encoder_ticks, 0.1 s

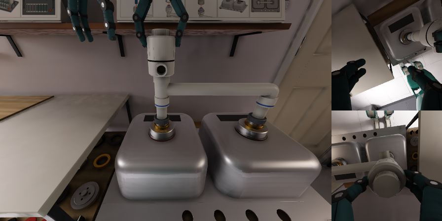R joints 127 23 -110 52 -47 82 139, 555 13 283, -1 0 -100, 7 100 0, 70, tips 0 -45 145, 12 42 146, -12 42 146. L joints 102 52 -66 74 -83 102 -73, 551 181 297, 0 0 -100, -49 -87 0, 93, tips 0 56 146, 12 -55 147, -12 -55 146. Torso joints 472. Base. Head 0 30. Camera 198 0 268, 87 0 -50, 0 -100 0
3490,2309,800,2635,1511,2983,3632,70,0,-45,145,12,42,146,-12,42,146,3205,2638,1294,2895,1102,3209,1214,93,0,56,146,12,-55,147,-12,-55,146,472,0,0,2048,2048,2388

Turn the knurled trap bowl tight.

3494,2308,791,2635,1521,2979,3705,55,0,-21,141,12,23,143,-12,22,144,3205,2638,1294,2896,1102,3209,1214,93,0,56,146,12,-54,147,-12,-54,146,472,0,0,2048,2048,2388
